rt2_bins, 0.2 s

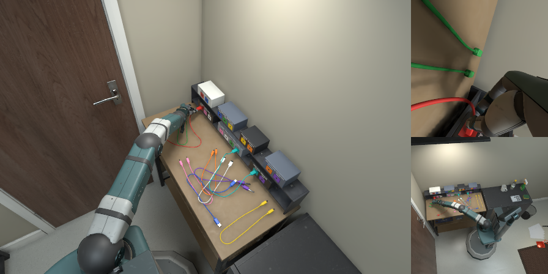R 649 -625 59, 6 -89 -46, 99 11 -8, 0, tips 15 36 125, 17 51 125, 6 45 63. Base. Camera -216 -138 977, 54 -36 -76, -52 -85 3

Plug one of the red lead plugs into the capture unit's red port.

0 128 127 128 128 128 128 254 128 128 128 128 128 128 128 128 128 128 128 128
